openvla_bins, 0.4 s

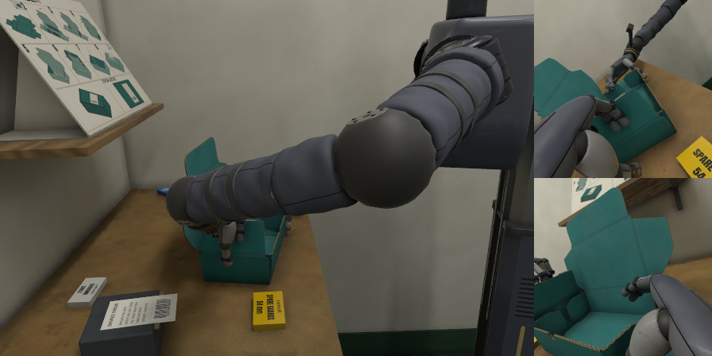R -6 97 1063, -21 65 -73, -94 -34 -4, 96, tips -1 -20 117, 21 97 125, 5 98 125, -12 123 114, -31 112 97. L -67 135 796, 8 82 56, -14 57 -81, 52, tips 15 -13 125, 24 -80 125, 7 -80 126, -10 -41 66, -21 -39 59. Base. Camera 487, -4 -95 -31

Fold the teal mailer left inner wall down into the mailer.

128 128 128 128 128 128 255 128 128 128 128 128 128 128 128 128 128 128 128 128 128 128 128 127 131 128 128 128 138 128 128 128 128 128 128 127 127 127 128 128 128 128 128 128 128 128 128
